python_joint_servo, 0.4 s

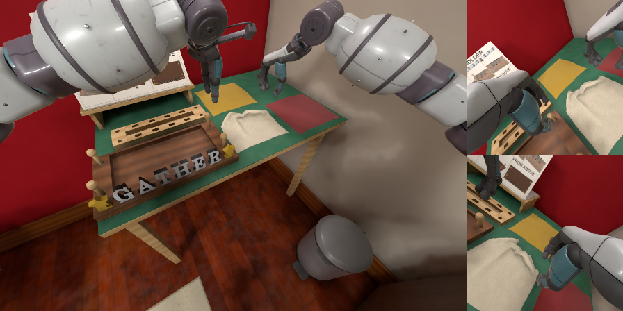R joints 107 57 -58 98 72 -70 15, 840 -303 141, 0 1 -100, 93 38 1, 40, tips 21 28 153, 30 88 154, 5 89 154. L joints 124 23 -76 104 54 -94 74, 779 -73 188, 1 0 -100, -100 1 -1, 40, tips 21 -27 153, 30 -88 154, 6 -88 154. Torso joints 273. Base. Camera 257 -18 459, 65 -15 -75, -23 -97 0
right.servo_j([1.868, 0.988, -1.011, 1.707, 1.257, -1.228, 0.263])
right.gripper.move(0.040)
right.move_thumb(0.021, 0.028, 0.153)
right.move_index(0.030, 0.088, 0.154)
right.move_middle(0.005, 0.089, 0.154)
left.servo_j([2.165, 0.405, -1.329, 1.812, 0.939, -1.644, 1.299])
left.gripper.move(0.040)
left.move_thumb(0.021, -0.027, 0.153)
left.move_index(0.030, -0.088, 0.154)
left.move_middle(0.006, -0.088, 0.154)
torso.move(0.273)
base.move(0.000, 0.000, 0.000)

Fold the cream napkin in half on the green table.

right.servo_j([1.890, 0.933, -1.037, 1.726, 1.238, -1.242, 0.298])
right.gripper.move(0.041)
right.move_thumb(0.021, 0.027, 0.153)
left.servo_j([2.166, 0.406, -1.328, 1.814, 0.939, -1.644, 1.299])
left.move_thumb(0.021, -0.028, 0.153)
left.move_index(0.030, -0.087, 0.154)
left.move_middle(0.006, -0.089, 0.154)
base.move(0.010, -0.013, -0.038)
